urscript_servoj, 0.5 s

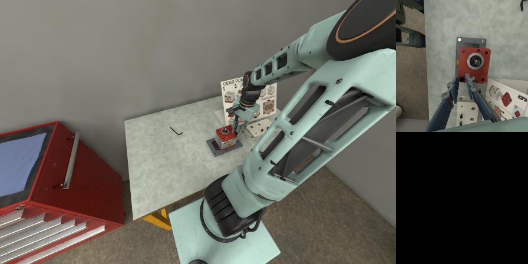R joints 88 24 54 121 -26 48 -127, 325 -263 135, 0 0 -100, 95 32 0, 22. Torso joints 379. Base. Camera -9 105 662, 59 -25 -76, -39 -92 0
servoj([1.5328, 0.4108, 0.9438, 2.1040, -0.4499, 0.8432, -2.2119])
rq_move(215)
set_torso([0.379])
set_base([0.000, 0.000, 0.0000])

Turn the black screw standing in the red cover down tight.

servoj([1.4169, 0.3500, 0.7910, 2.1124, -0.3475, 0.8040, -1.7045])
rq_move(255)
